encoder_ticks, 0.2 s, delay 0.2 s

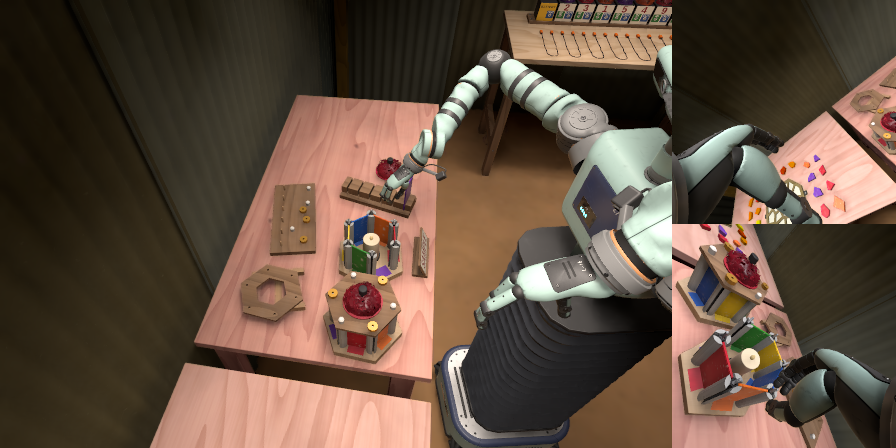R joints 69 83 -88 116 61 -44 59, 463 -303 1074, 6 -11 -99, 93 37 2, 15, tips 13 26 104, 19 53 105, 6 53 105. L joints 119 86 -68 86 141 -122 72, 421 342 1529, 0 0 -100, -100 0 0, 81, tips 13 10 103, 18 -89 104, 3 -90 105. Torso joints 411. Base. Camera 639 583 1987, 0 -66 -76, -100 4 -3
2831,2995,1051,3369,2745,1548,2715,15,13,26,104,19,53,105,6,53,105,3402,3026,1278,3029,3651,656,2863,81,13,10,103,18,-89,104,3,-90,105,411,0,0,2048

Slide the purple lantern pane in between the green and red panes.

2758,3086,1073,3435,2647,1438,2951,19,12,24,105,19,55,105,6,55,105,3402,3025,1278,3028,3650,657,2863,81,13,10,103,18,-89,104,3,-90,105,411,0,0,2048
